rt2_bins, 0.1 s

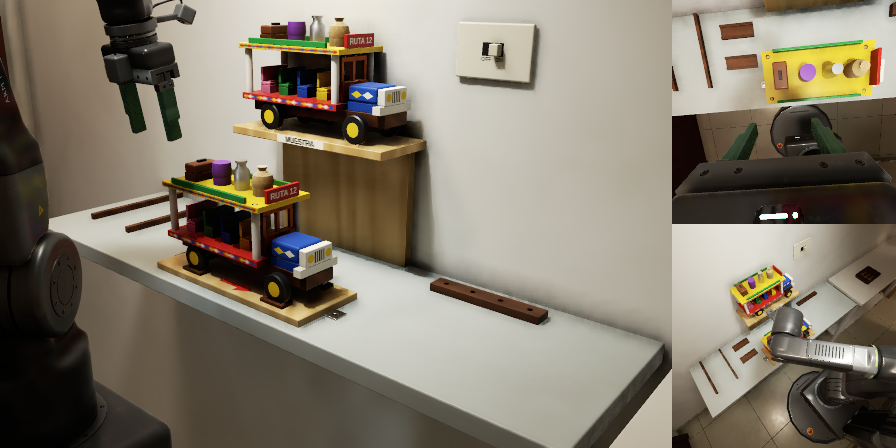R 337 104 1039, 18 0 -98, -2 -100 0, 77. Base. Camera -253 -732 1222, 73 61 -32, 64 -77 1

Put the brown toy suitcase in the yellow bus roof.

0 115 128 129 128 137 128 8 128 128 128
